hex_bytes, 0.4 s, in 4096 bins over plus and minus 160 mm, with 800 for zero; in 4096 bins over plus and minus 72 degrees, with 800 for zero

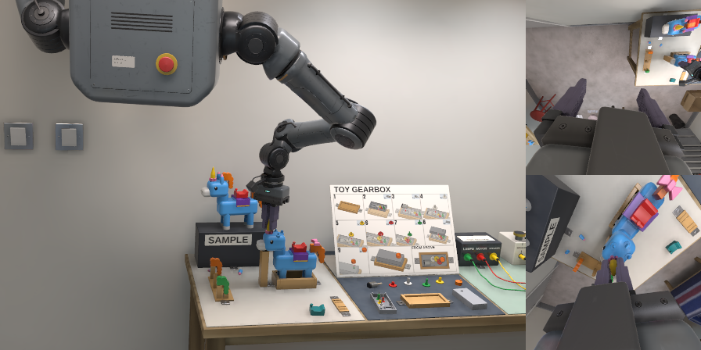R 56 644 1916, 0 100 0, 85 0 -52, 14. L -356 247 1919, 0 100 0, 100 0 -3, 94. Base. Camera 838, 1 25 97, 100 -6 0

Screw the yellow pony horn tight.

8008008007FF7FF7FCB0D800800800800800800000800800800
